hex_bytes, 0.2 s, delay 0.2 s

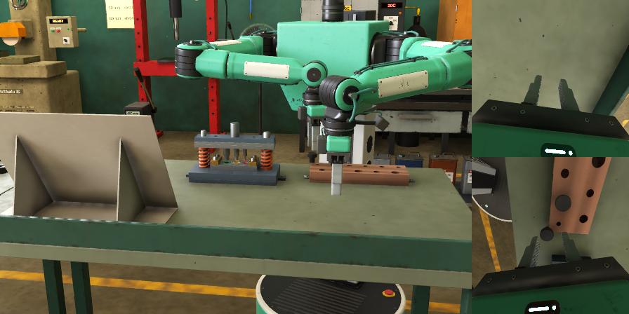R 222 386 1510, 0 100 -1, 9 -1 -100, 40. L 216 380 1105, -1 100 0, -18 0 -98, 32. Base. Camera 474, 0 27 96, 100 2 0

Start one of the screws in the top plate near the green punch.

7FF7D08B68148157FEA23800800800800800800B5D800800800
